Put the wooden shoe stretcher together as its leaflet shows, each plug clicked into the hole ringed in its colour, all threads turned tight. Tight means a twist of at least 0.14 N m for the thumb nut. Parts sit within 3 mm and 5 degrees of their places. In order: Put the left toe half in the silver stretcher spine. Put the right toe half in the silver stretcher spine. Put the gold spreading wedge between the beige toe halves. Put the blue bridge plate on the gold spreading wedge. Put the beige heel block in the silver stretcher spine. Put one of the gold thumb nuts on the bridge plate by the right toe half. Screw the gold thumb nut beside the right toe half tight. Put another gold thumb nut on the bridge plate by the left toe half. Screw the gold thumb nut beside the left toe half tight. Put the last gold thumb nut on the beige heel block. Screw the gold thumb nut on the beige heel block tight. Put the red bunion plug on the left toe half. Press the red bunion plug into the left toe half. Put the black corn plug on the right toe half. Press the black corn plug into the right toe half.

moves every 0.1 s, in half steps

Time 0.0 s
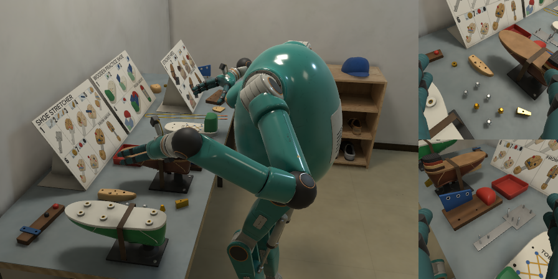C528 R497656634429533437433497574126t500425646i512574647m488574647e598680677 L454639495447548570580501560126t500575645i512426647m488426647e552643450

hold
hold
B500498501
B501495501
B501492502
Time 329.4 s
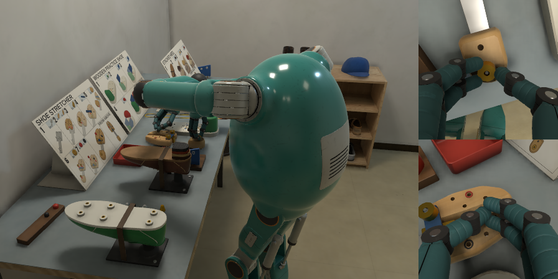C528 R443696639447561441425499566000t500495644i512503646m488503645e543650647 L489693619499600501568500573013t500516645i512486647m488486646e447622558

L500500498500604498500
L500500498500604500500
L500500498500604500500
L500500498500604500500
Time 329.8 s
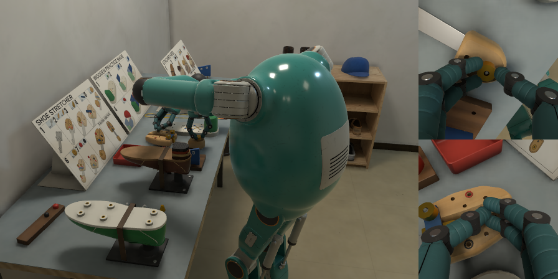C528 R443696639447561441425499566000t500495644i512503646m488503645e543650647 L489693619500600501600500505013t500515645i512486647m488486646e447619558

L500500500500604500500
L498500500500604500500
L498500500500604500500
L498500500500604500500
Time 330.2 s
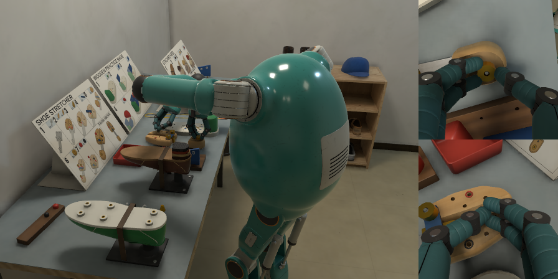C528 R443696639447561441425499566000t500495644i512503646m488503645e543650647 L489693618500600501575501434013t500515645i512486647m488486646e447617558

L498500500500604500500
L498500502500604500500
L498500502500604500500
L498500502498604500500
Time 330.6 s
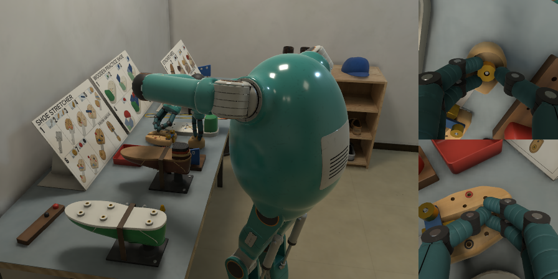C528 R443696639447561441425499566000t500495644i512503646m488503645e543650647 L489693618500600501508501400013t500516645i512486647m488486646e447616559

L498500502498604500500e503486506
L498500502500582500500
L500500502500540500500
L500500500500510500500
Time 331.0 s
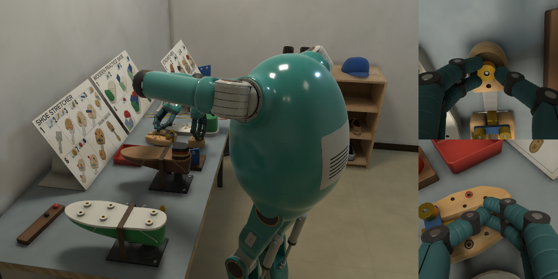C528 R443696639447561441425499566000t500495644i512503646m488503645e543650647 L489693618500600500454500411013t500516645i512486647m488486646e447614560

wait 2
Lt500495498i500504498m500503499
Lt500501500i500501500m500501500
Lt500502500i500498500m500498500
Lt500502500i500497500m500497500
Lt500503500i500496500m500496500
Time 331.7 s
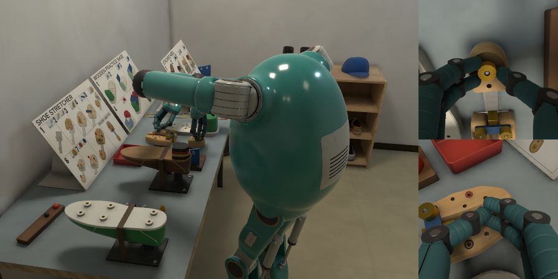C528 R443696639447561441425499566000t500495644i512503646m488503645e543650647 L489693618500600500454500411017t500518645i512484647m488484646e447614560

Lt500503500i500496500m500496500
Lt500503500i500496500
Li500497500
Lm500499500
